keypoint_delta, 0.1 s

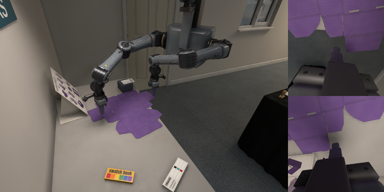R -275 670 815, 0 100 0, 57 0 -82, 0. L 89 670 1058, 0 100 -1, -28 1 96, 0. Base. Camera 760, 1 55 84, 100 -2 0

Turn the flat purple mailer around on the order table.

R500523500 L501523501498500504500500495 B500500500
